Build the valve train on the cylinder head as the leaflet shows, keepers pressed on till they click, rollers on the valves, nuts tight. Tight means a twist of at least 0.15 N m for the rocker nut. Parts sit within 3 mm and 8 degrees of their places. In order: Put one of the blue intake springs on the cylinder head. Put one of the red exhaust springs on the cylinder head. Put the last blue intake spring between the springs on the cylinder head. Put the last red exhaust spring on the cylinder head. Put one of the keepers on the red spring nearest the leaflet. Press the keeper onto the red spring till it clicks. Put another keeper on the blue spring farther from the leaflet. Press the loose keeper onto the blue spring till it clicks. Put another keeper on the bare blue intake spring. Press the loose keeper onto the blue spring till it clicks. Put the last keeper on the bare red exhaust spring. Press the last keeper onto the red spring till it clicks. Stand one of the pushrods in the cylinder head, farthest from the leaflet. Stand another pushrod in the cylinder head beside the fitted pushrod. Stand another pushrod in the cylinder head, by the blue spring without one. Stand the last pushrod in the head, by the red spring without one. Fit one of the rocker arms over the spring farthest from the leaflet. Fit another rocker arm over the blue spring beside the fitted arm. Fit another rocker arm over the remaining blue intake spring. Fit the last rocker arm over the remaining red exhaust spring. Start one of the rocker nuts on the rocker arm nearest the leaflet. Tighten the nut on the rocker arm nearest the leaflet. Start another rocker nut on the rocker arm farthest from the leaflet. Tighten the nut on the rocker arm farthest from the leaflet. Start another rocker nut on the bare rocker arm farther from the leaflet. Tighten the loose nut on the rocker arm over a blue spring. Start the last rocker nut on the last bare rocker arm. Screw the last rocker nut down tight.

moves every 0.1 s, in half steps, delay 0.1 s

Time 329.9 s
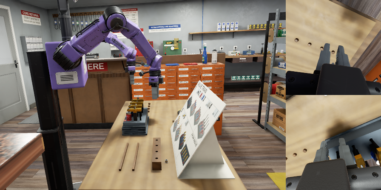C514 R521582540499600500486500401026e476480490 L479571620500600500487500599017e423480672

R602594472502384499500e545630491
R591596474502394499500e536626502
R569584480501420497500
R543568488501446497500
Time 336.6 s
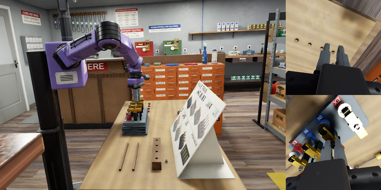C514 R490579533500600500571500570009e469489460 L479572620500600500487500599017e423480672

R500502500500636500500e498468518
R500502500500636500500
R500502500500636500500e497464524
R500502500500636500500
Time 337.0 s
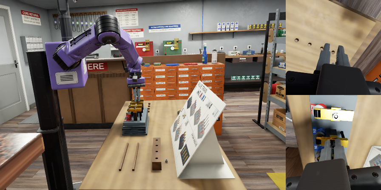C514 R490579533500600500600500499009e468483463 L479571620500600500487500599017e423480672

R500502500500636500500e495462528
R500502500500636500500
R500502500500636500500e492458534
R500502500500636500500
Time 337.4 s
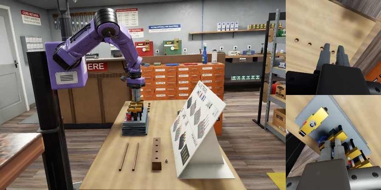C514 R490579533501600500570500429009e467476468 L479571620500600500487500599017e423480672

R500502500500636500500e489456541
R498502501500636500500
R498502501500638500500e485456549
R498502501500638500500
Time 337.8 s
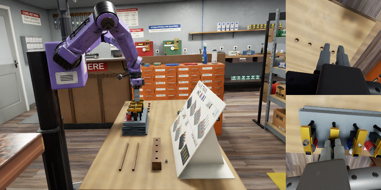C514 R490579533500600500500500400009e465468476 L479571620500600500487500599017e423480672

R498502501500636500500
R498502501500636500500e480458562
R498502501500636500500
R498502501500636500500
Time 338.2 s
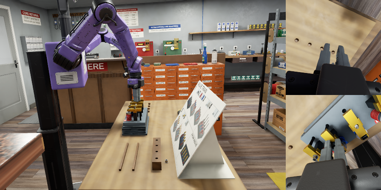C514 R490579533500600500429500430009e461461486 L479571620500600500487500599017e423480672

R498502501500636500500
R498502501500636500500e463464595
R498502501500628500500e457468607
R500502500500592500500
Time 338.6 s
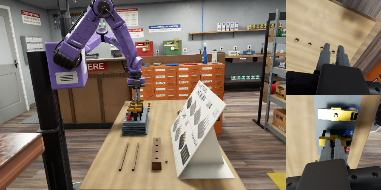C514 R490579533500600500400500501009e456455500 L479571620500600500487500599017e423480672

R500502500499550498500
hold
hold
hold
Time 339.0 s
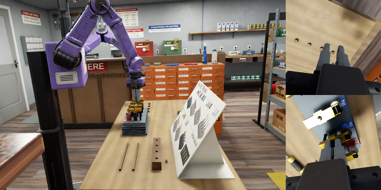C514 R490579533500600500405500532009e453454506 L479571620500600500487500599017e423480672

hold
R500502500500500500510
R500502500500498500508
hold
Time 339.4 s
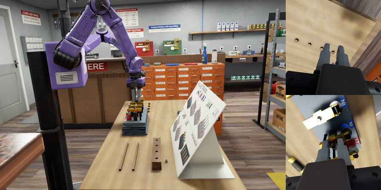C514 R490580533500600500405500532017e453454506 L479571620500600500487500599017e423480672

hold
R498498501500476500500
R498498501500434500500
R498498501500392500500
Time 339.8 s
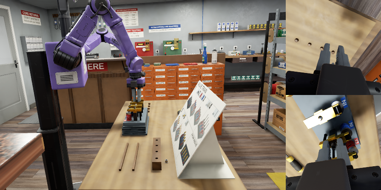C514 R490579533500600500402500520017e454454505 L479571620500600500487500599017e423480672

R500500500500370500500
R502500499500362500500e529520432
R499500498498362501500
R500500500500360500500
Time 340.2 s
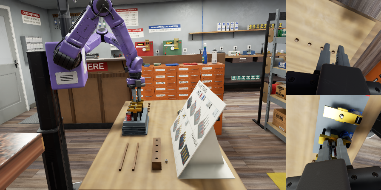C514 R489579533500600500416500446017e458457495 L479571620500600500487500599017e423480672

R500500500500362500500e528536428
R500500500500362500500
R500500500500362500500e527546426
R502500499500360500500
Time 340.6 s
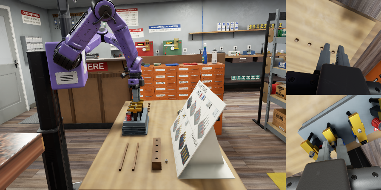C514 R489579533500600500471500404017e461461486 L479572620500600500487500599017e423480672

R500500500500360500500e522550437
R500500500500360500500
R500500500500362500500e517550447
R500500500500362500500
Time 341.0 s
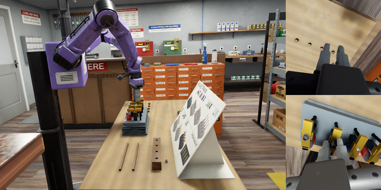C514 R489579533500600500557500418017e466471473 L479571620500600500487500599017e423480672

R500500500500362500500e513550455
R500500500500360500500
R500500500500360500500e509548463
R500500500500360500500
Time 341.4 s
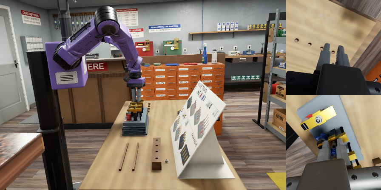C514 R489579533500600500597500475017e467477468 L479572620500600500487500599017e423480672

R500500500500362500500
R500500500500362500500e506540474
R500500500500360500500
R500500500502360499500
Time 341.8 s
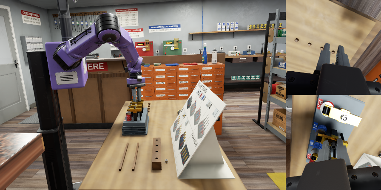C514 R490579533500600500580500560017e469485462 L479571620500600500487500599017e423480672

R500500500502360499500e501538477
R500500500500360500500
R500500500500360500500
R500500500500384500500e501528487
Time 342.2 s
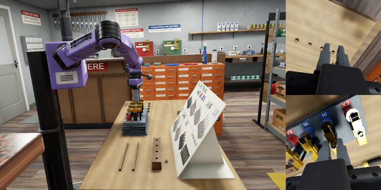C514 R490579533500600500511500599017e469491459 L479571620500600500487500599017e423480672

R500500500500428500500
hold
hold
R498500501500498500483
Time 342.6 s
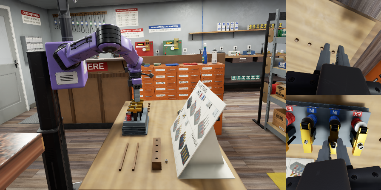C514 R490579533500600500480500598017e469493458 L479571620500600500487500599017e423480672

hold
hold
hold
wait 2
R498500501500544500500
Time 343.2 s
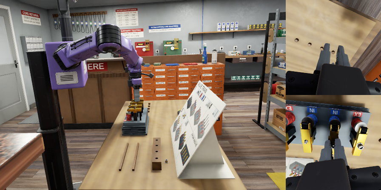C514 R490579533500600500479500598009e469493458 L479571620500600500487500599017e423480672

R498500501500588500500
R498500501500624500500e499472513
R498500501500634500500
R498500501500636500500e497472514
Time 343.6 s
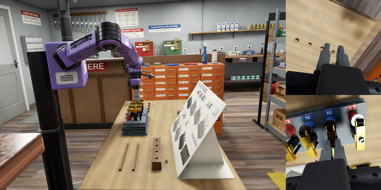C514 R490579533500600500527500596009e469489460 L479571620500600500487500599017e423480672

R498500501500636500500
R498500501500636500500e496468519
R498500501500636500500
R498500501500636500500e496464522
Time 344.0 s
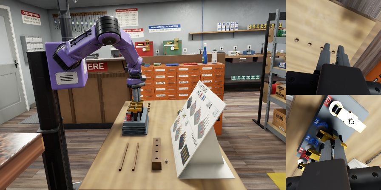C514 R490579533500600500587500549009e468484463 L479572620500600500487500599017e423480672

R498500501500636500500
R498500501500636500500
R500500500500636500500e493458532
R500500500500636500500
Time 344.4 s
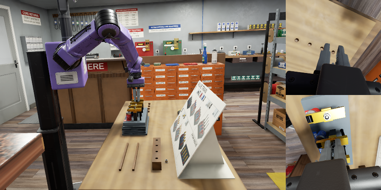C514 R490579533500600500596500473009e467476468 L479571620500600500487500599017e423480672

R500500500500636500500
R500500500500636500500e487454545
R500500500500636500500
R500500500500636500500e483456550
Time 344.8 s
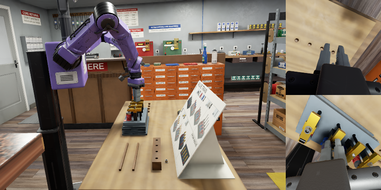C514 R490579533500600500550500413009e465469475 L479572620500600500487500599017e423480672

R500500500500636500500
R500500500500636500500e480458560
R500500500500636500500
R500500500500636500500e476462565
